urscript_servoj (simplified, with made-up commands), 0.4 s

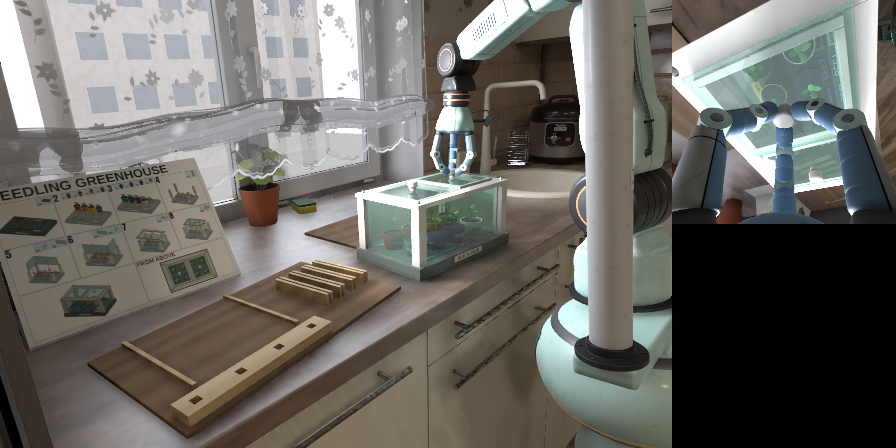R joints 16 0 110 6 64 -142, 378 -89 191, 3 5 -100, -55 83 3, 15, tips 0 -15 144, 13 8 144, -13 8 144. Torso joints 304. Base. Camera -251 848 397, 72 -63 -28, -67 -74 -7
servoj([0.2794, -0.0084, 1.9244, 0.0961, 1.1210, -2.4768])
rq_move(229)
set_thumb([0.000, -0.015, 0.144])
set_index([0.013, 0.008, 0.144])
set_middle([-0.013, 0.008, 0.144])
set_torso([0.304])
set_base([0.000, 0.000, 0.0000])

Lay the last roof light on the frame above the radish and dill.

servoj([0.2791, -0.0009, 1.9380, 0.0981, 1.1001, -2.4792])
rq_move(255)
set_thumb([0.000, -0.009, 0.141])
set_index([0.005, 0.003, 0.139])
set_middle([-0.005, 0.004, 0.139])
